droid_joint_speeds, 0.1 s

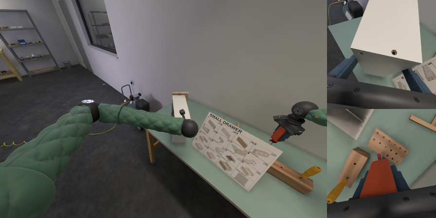R joints 85 89 -101 101 -93 75 -78, 599 -725 222, 0 0 -100, 100 0 0, 42. L joints 75 17 -98 117 23 -95 -78, 680 -132 245, 75 0 -66, 0 -100 0, 100. Torso joints 831. Base. Camera 150 -10 802, 78 0 -62, 0 -100 -1

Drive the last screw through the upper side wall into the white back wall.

[0.00, 0.00, 0.00, 0.00, 0.00, 0.00, 0.00, 0.71, 0.00, 0.00, 0.00, 0.00, 0.00, 0.00, 0.00, 0.19, 0.000, 0.000, 0.000, 0.00]
